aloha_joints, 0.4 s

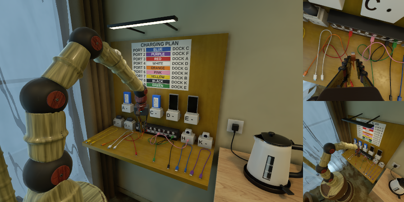R joints 3 7 28 94 6 40 -22, 622 -9 110, 19 5 -98, 27 -96 0, 15. Torso joints 98. Base. Camera -181 -457 552, 87 42 -26, 43 -90 0
[0.046, 0.123, 0.481, 1.646, 0.098, 0.706, -0.392, 0.11, 0.098, 0.000, 0.000, 0.000]

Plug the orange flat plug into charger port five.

[0.058, 0.272, 0.449, 1.495, 0.019, 0.724, -0.105, 0.00, 0.098, 0.000, 0.000, 0.000]
